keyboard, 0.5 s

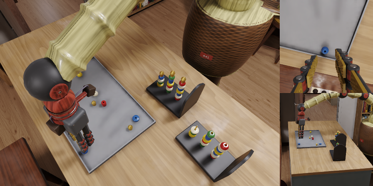R -183 562 202, -4 100 -6, 84 0 -54, 39. Base. Camera 668, 0 83 55, 100 0 0

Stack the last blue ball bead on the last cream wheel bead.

> a7 f20
